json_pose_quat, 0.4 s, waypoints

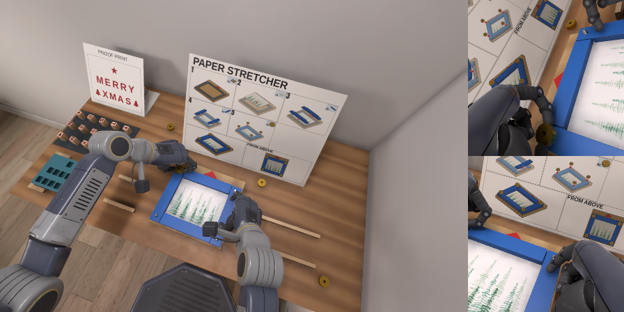R 408 -59 846, 1 43 -90, 100 -3 0, 42, tips 17 10 123, 15 89 124, 6 43 74, -10 40 66, -22 39 59. L 482 124 834, 0 0 -100, -71 70 0, 6, tips 7 -32 107, 28 -61 109, 6 -45 69, -10 -42 61, -21 -40 56. Base. Camera 261 -104 1470, 45 12 -88, 33 -94 4
{"right": {"position": [0.408, -0.059, 0.846], "rotation": [0.155, -0.699, -0.680, -0.157], "gripper": 0.042, "thumb": [0.017, 0.010, 0.123], "index": [0.015, 0.089, 0.124], "middle": [0.006, 0.043, 0.074], "ring": [-0.010, 0.040, 0.066], "little": [-0.022, 0.039, 0.059]}, "left": {"position": [0.482, 0.124, 0.834], "rotation": [0.001, -0.386, 0.922, 0.001], "gripper": 0.006, "thumb": [0.007, -0.032, 0.107], "index": [0.028, -0.061, 0.109], "middle": [0.006, -0.045, 0.069], "ring": [-0.010, -0.042, 0.061], "little": [-0.021, -0.040, 0.056]}, "base": [0.000, 0.000, 0.000]}

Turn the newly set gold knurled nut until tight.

{"right": {"position": [0.404, -0.059, 0.838], "rotation": [0.159, -0.698, -0.682, -0.150], "gripper": 0.040, "thumb": [0.014, 0.009, 0.123], "index": [0.015, 0.085, 0.124], "middle": [0.006, 0.043, 0.075], "little": [-0.022, 0.039, 0.060]}, "left": {"position": [0.482, 0.124, 0.833], "rotation": [0.000, -0.386, 0.922, 0.001], "gripper": 0.011, "thumb": [0.004, -0.029, 0.106], "index": [0.030, -0.065, 0.108], "middle": [0.006, -0.045, 0.068], "little": [-0.021, -0.040, 0.055]}, "base": [0.000, 0.000, 0.001]}
